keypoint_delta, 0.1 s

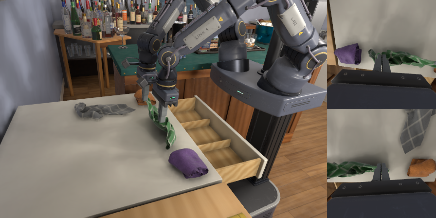R -62 399 804, -7 100 -3, -41 0 91, 2. L 11 398 639, -7 100 -3, -41 0 91, 2. Base. Camera 1301, 2 49 87, 100 -4 0

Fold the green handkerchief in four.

R510464505495500493491500501 L511465506494499492490499500 B500500500
